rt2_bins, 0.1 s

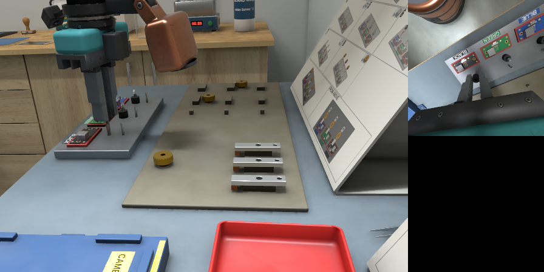R 692 -68 54, 0 0 -100, 48 88 0, 15. Camera 769 -625 230, 11 92 -38, 99 -14 -5

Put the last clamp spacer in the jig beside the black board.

0 128 128 123 128 128 128 228
